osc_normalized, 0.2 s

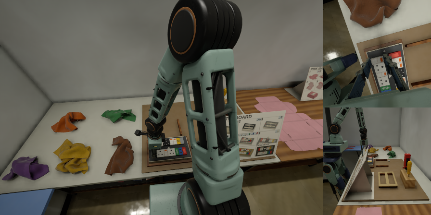R 298 153 106, 0 8 -100, 100 3 0, 43. Base. Camera 0 129 780, 69 -5 -73, -8 -100 0

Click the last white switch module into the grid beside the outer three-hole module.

[-0.001, 0.007, 0.006, 0.000, 0.000, 0.000, 0.50, 0.000, 0.000, 0.000]
